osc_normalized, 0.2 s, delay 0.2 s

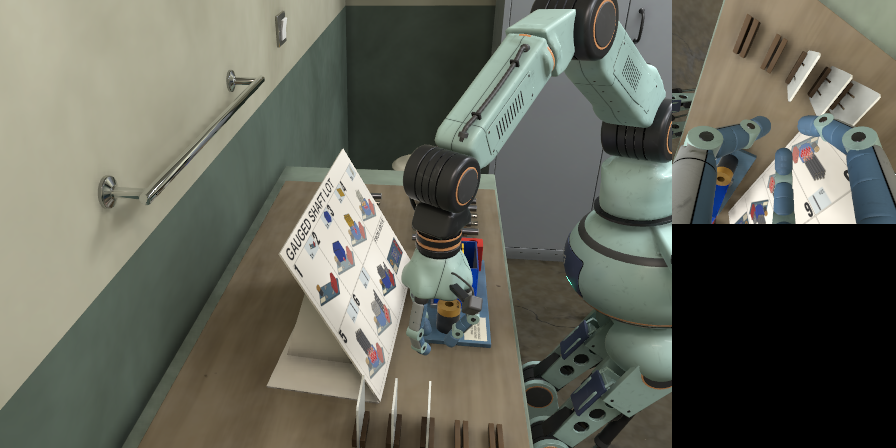R 348 484 170, -1 -1 -100, 100 1 -1, 30, tips 0 -23 147, 20 12 147, -20 11 147. Base. Camera 351 1222 750, 16 -87 -47, -99 -16 -3

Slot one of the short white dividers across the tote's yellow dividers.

[0.000, 0.035, -0.127, 0.000, 0.000, 0.000, 0.58, 0.000, 0.000, 0.000, 0.000, 0.000, 0.000, 0.000, 0.000, 0.000, 0.000, 0.000, 0.000]
